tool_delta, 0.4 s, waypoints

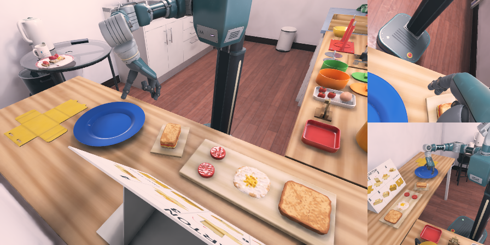R -161 362 584, -23 93 -28, 77 35 54, 96, tips 15 -12 123, 24 105 124, 6 106 125, -10 40 66, -22 39 60. Base. Camera 498, -1 64 77, 100 2 0

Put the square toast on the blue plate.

R504519509490519527500t500500500i500500500m499500500r500500500l501500500
